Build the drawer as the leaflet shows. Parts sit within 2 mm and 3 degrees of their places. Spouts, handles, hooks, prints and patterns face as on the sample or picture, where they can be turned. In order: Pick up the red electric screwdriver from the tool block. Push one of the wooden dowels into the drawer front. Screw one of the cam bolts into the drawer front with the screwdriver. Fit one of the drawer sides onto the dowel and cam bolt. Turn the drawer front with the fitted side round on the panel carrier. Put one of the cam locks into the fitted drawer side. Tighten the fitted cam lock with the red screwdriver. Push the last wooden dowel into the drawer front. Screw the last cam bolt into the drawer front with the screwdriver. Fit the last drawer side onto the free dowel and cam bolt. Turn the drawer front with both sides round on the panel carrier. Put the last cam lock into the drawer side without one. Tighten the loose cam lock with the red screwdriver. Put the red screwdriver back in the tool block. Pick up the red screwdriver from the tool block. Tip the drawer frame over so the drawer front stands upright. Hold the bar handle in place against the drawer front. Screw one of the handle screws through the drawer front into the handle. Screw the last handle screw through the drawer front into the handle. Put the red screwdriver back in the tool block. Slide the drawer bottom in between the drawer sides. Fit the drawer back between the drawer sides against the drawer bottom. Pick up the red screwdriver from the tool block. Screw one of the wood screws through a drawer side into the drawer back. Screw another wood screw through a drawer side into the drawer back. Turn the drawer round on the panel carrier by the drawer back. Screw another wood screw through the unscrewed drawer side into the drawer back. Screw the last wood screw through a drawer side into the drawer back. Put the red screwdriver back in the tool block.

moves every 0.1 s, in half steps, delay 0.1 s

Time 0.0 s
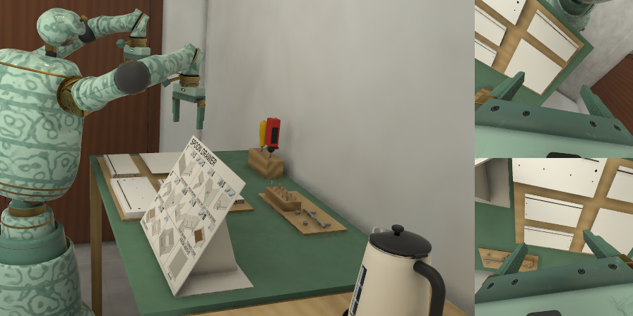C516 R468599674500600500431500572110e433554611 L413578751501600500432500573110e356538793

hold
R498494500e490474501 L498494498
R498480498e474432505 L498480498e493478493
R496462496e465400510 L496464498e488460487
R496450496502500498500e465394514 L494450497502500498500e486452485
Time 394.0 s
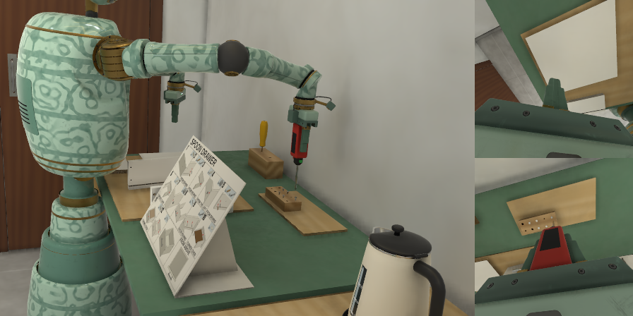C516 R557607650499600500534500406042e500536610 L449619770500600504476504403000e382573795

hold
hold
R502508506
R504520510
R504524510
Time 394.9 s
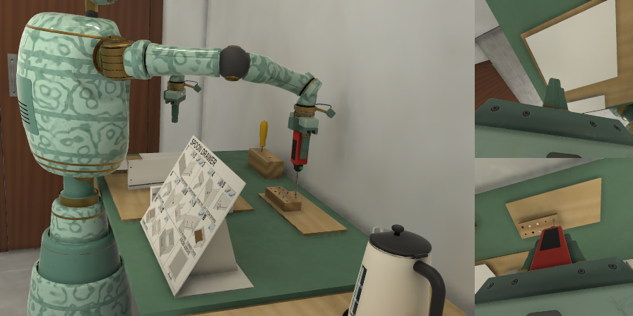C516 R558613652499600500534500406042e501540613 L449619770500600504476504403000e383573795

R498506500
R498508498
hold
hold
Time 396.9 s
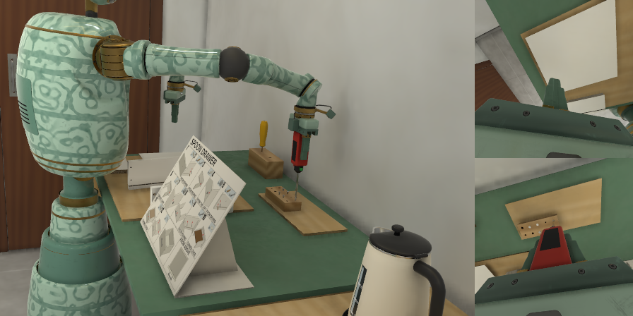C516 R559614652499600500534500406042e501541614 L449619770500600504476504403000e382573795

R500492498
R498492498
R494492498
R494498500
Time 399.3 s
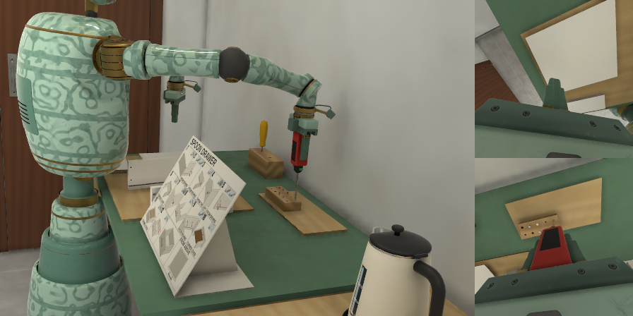C516 R558614652499600500534500406042e501541613 L449619770500600504476504403000e382573795

hold
hold
R500498498
R500494500
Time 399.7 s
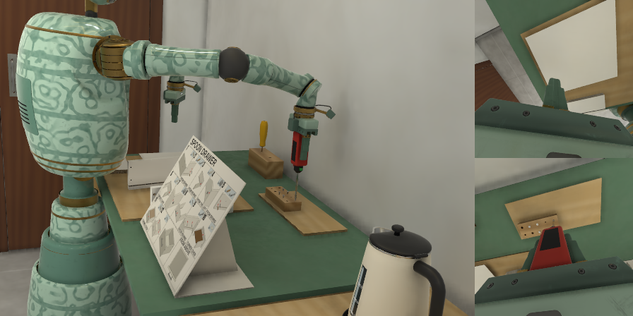C516 R558614652499600500534500406042e501541613 L449619770500600504476504403000e382573795

R498492502
R496492504
R496496502
R498502500
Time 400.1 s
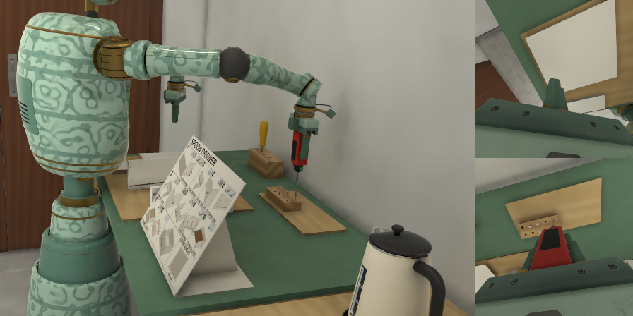C516 R558613652499600500534500406042e501541613 L449619770500600504476504403000e383573795

R498504500
R498504500
R498504500
hold
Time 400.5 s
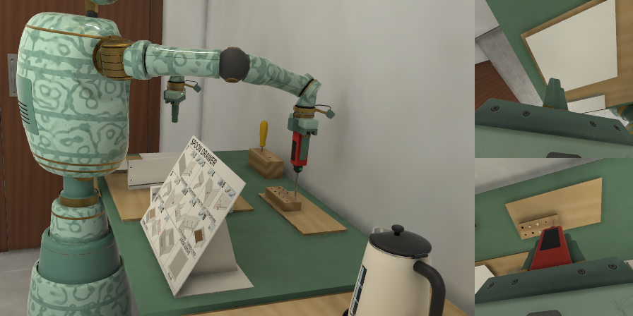C516 R558614652499600499534500406042e501541613 L449619770500600504476504403000e383573795

hold
R500506500
hold
hold
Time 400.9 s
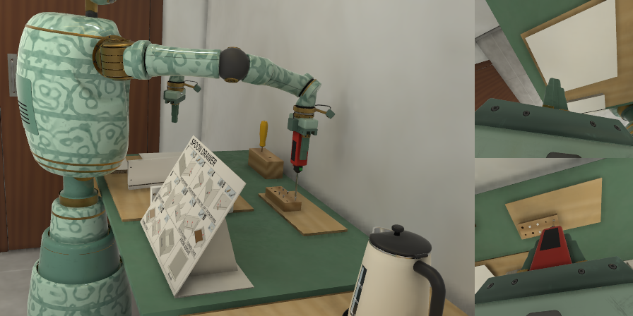C516 R558614652499600499534500406042e501541614 L449619770500600504476504403000e382573795

R498490500e500488500
R498474498
R500456500
R498450498
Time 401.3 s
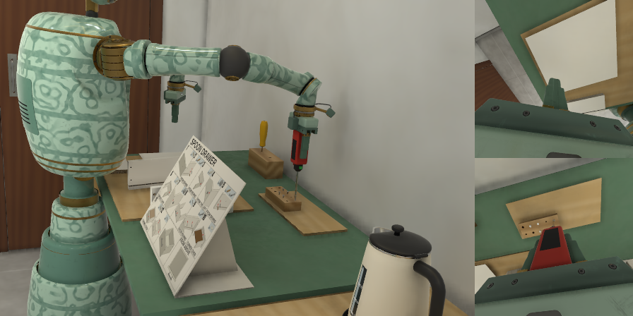C516 R558611652499600500534500406042e500538613 L449619770500600504476504403000e382573795

R494450496
R492452496
R492458494
R492468496
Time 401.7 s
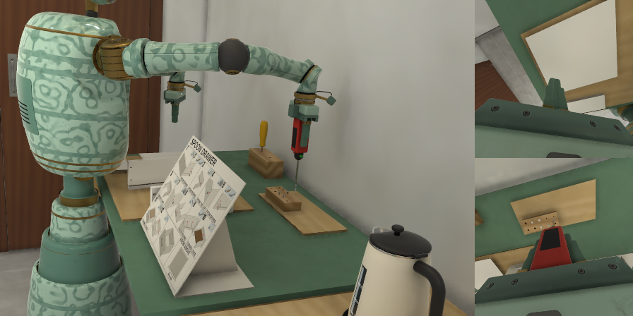C516 R557601652499600500534500406042e499534610 L449619770500600504476504403000e382573795

R494482498
hold
hold
hold
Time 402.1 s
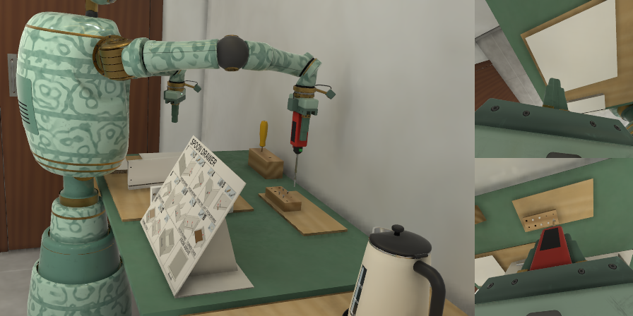C516 R556598651499600500534500406042e499533609 L449619770500600504476504403000e382573795

hold
R493484514504500498500
R487472529510498496500
R482460543514496493500e493478488
R477454553516496491500e491476484
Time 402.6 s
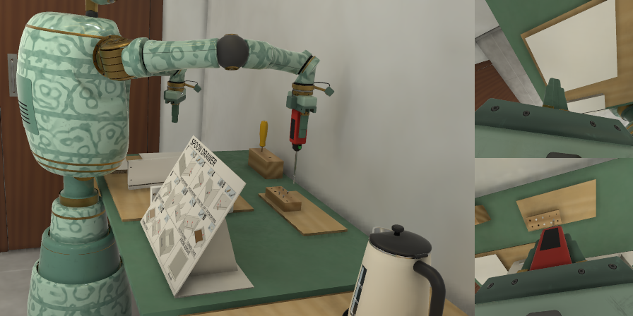C516 R555595655501600504535504406042e498531607 L449619770500600504476504403000e382573795

R473446563517496489500e491474486
R471442565519494489500e491476486
R473446559517494489500e494478492
R478454549516496491500
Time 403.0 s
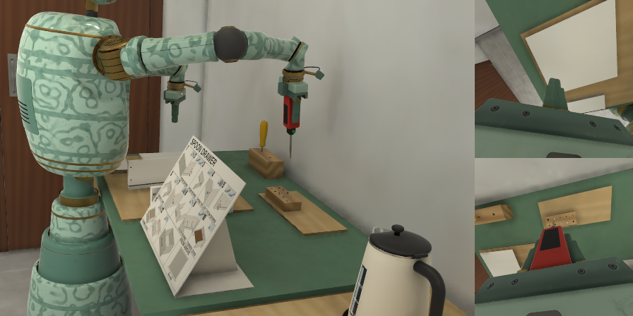C516 R549584669509598517539512409042e497526605 L449619770500600504476504403000e382573795

R484466539512498493500
R487474527510498496500
R491486514
R496492504
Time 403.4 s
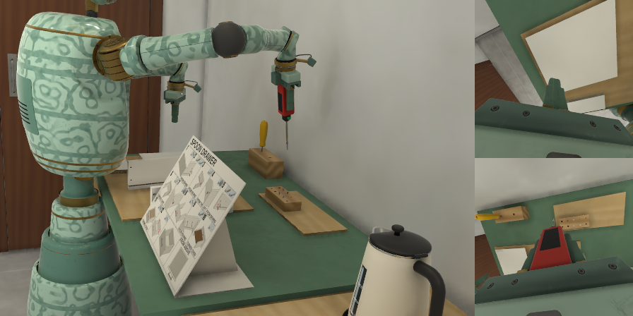C516 R546578676513596525541518411042e496524604 L449619770500600504476504403000e382573795

hold
hold
hold
B499502493
B497504482
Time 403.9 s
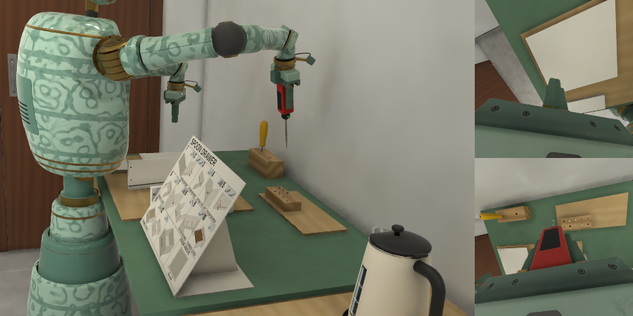C516 R546577676513596525541518411042e496524604 L449619770500600504476504403000e383573795

B495508469
B493511457
B491514447
B489516438
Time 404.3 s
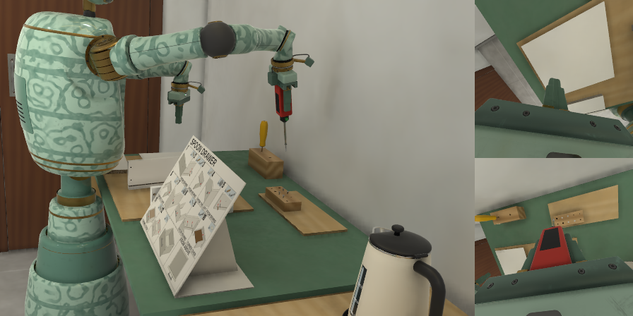C516 R543578664515596524534518408042e487524596 L454619765500600504468504405000e390573796

B489517431
B488519426
B488520423
B488520424
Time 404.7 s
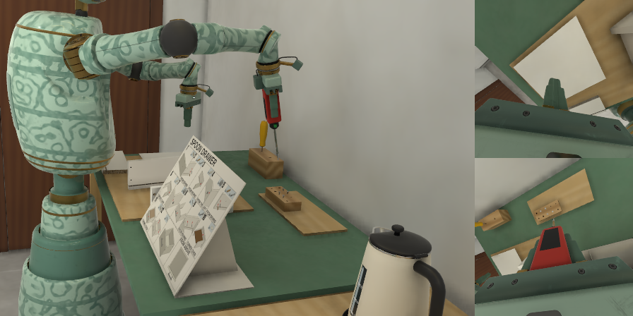C516 R529578631520596520512518402042e455524577 L465619751501600504447504415000e412573795

R498496501 B488519426
B489518430
B490516437
B491513446
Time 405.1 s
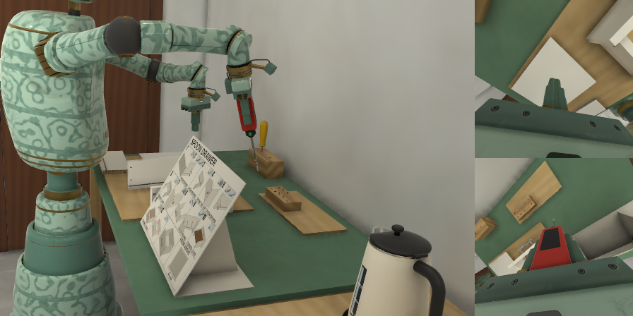C516 R511578607523596516493518402042e432524569 L472619737502600503432504427000e426573791

B492511455
B494508467
B497505480
B499502492
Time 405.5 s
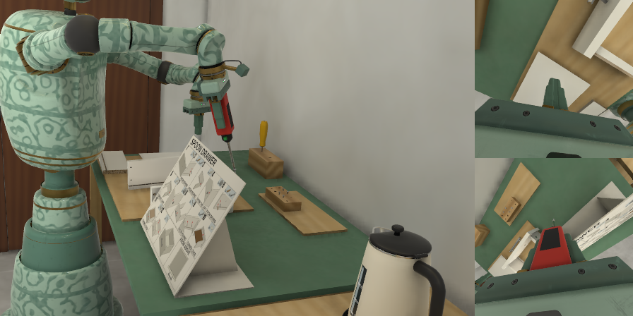C516 R495577592526596512478518404042e411524565 L475619725502600503422504438000e438573785

hold
hold
hold
hold
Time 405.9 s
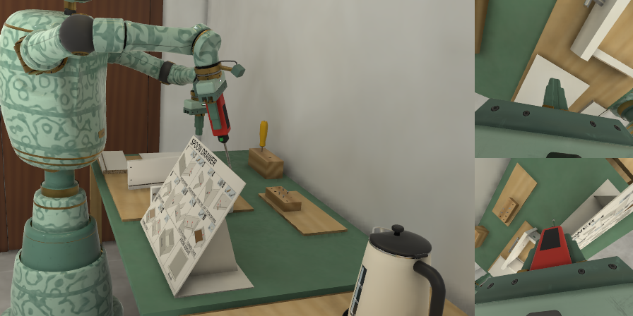C516 R495578591525596512478518404042e411524565 L476619725502600503421504438000e438573785

R496494501499498493500 L500498497500492500500
R491492502500496484500 L501498492500484500500
R487488509500492476500 L501498486499476498500
R486482517501490473500 L501496483499470498500
